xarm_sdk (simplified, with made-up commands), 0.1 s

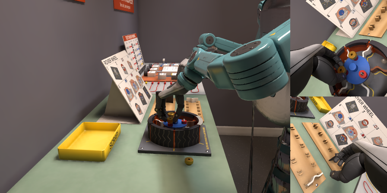R 381 -374 109, 0 0 -100, 94 34 0, 24, tips 15 27 124, 24 66 125, 6 66 125. L 449 79 79, -1 -1 -100, -95 33 0, 16, tips 14 -31 123, 24 -62 125, 7 -63 124. Base. Camera 421 888 387, 13 -95 -27, -99 -13 -2
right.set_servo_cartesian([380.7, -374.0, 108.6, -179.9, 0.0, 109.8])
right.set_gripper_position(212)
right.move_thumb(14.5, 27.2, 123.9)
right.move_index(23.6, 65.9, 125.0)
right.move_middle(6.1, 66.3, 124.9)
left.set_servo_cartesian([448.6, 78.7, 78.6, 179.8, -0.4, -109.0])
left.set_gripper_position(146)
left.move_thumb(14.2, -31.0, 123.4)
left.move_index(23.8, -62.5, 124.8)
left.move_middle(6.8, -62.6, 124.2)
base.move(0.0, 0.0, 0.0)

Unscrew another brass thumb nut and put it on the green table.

right.set_servo_cartesian([381.0, -374.4, 108.4, -179.9, 0.0, 109.8])
right.set_gripper_position(213)
right.move_thumb(14.6, 27.0, 124.0)
right.move_index(23.6, 66.2, 125.0)
right.move_middle(6.1, 66.2, 124.8)
left.set_servo_cartesian([449.6, 78.7, 78.5, 179.9, 0.0, -80.0])
left.set_gripper_position(16)
left.move_thumb(17.0, -48.5, 117.9)
left.move_index(22.2, -53.5, 121.9)
left.move_middle(5.6, -55.7, 121.1)
base.move(0.1, 0.0, 0.0)
